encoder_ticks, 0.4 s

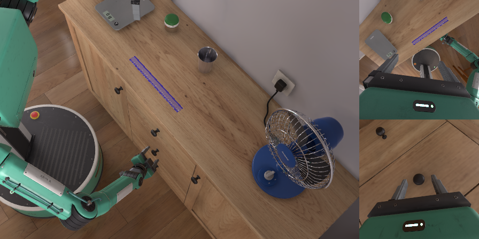R joints 53 20 -117 63 -135 -15 -125, 569 -4 95, 30 77 -56, -62 60 50, 66. L joints 146 41 -118 97 131 -98 49, 507 231 838, 0 0 -100, 0 -100 0, 110. Torso joints 507. Camera 654 -589 1714, 2 44 -90, 99 9 6
2657,2274,714,2762,514,1874,630,66,3714,2510,707,3156,3543,935,2608,110,507

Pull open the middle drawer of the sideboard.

2653,2227,694,2697,514,1855,658,66,3714,2510,707,3156,3543,935,2608,110,507
